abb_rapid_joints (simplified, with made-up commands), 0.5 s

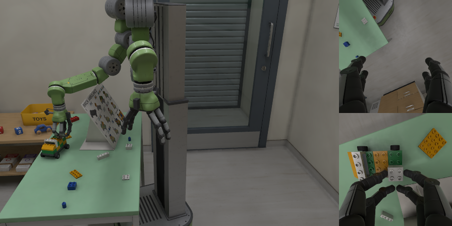R joints -16 -12 41 53 149 98 -71, 444 -99 808, 1 -2 -100, -54 -84 2, 32, tips 18 -23 146, 18 25 147, -18 9 142, -18 -9 142. L joints 75 -28 84 61 73 -162 -51, 179 555 1081, 0 0 -100, -65 76 0, 126, tips 18 74 147, 18 -74 147, -18 -74 147, -18 74 147. Torso joints 847. Base. Camera 405 1348 1507, -34 -85 -40, -93 37 0
T_ROB_R: MoveAbsJ [-15.9,-11.8,40.9,52.5,148.7,98.0,-71.3], v10, fine, tool0;
T_ROB_R: g_MoveTo 32.4;
T_ROB_R: Set_thumb [18.4,-23.1,145.6];
T_ROB_R: Set_index [18.4,25.2,146.7];
T_ROB_R: Set_middle [-18.4,8.8,141.8];
T_ROB_R: Set_ring [-18.4,-8.9,141.8];
T_ROB_L: MoveAbsJ [74.6,-27.6,84.3,61.2,72.7,-162.4,-51.0], v10, fine, tool0;
T_ROB_L: g_MoveTo 126.1;
T_ROB_L: Set_thumb [18.4,74.0,146.6];
T_ROB_L: Set_index [18.4,-74.1,146.5];
T_ROB_L: Set_middle [-18.4,-74.1,146.5];
T_ROB_L: Set_ring [-18.4,74.1,146.5];
Set_torso [847.3];
Set_base [0.0,0.0,0.0];

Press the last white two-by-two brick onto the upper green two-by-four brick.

T_ROB_R: MoveAbsJ [-18.4,-15.9,47.7,54.3,146.3,104.4,-67.6], v80, fine, tool0;
T_ROB_R: g_MoveTo 48.0;
T_ROB_R: Set_thumb [18.4,-32.0,145.9];
T_ROB_R: Set_index [18.4,32.5,146.4];
T_ROB_R: Set_middle [-18.4,32.0,146.3];
T_ROB_R: Set_ring [-18.4,-32.0,146.3];
T_ROB_L: MoveAbsJ [74.7,-27.5,84.1,61.3,72.7,-162.4,-51.1], v10, fine, tool0;
Set_base [-0.1,-0.1,0.0];
